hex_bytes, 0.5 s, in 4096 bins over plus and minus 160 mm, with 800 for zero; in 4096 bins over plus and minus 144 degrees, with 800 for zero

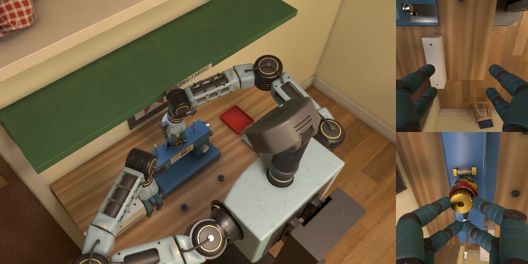R -98 1100 766, -17 98 7, 57 15 -81, 23, tips 19 -20 131, 19 19 131, -19 6 127, -19 -6 127. L -166 1052 483, -6 100 -5, 65 0 -76, 72, tips 19 44 131, 19 -44 131, -19 -45 131, -19 44 131. Base. Camera 1349, 0 81 58, 100 0 0

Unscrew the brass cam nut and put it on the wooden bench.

84F8B47FF7C4800542EBF8008008008008008008008008008008008008008008008008008005AB800800800800800800800800800800800800800800800
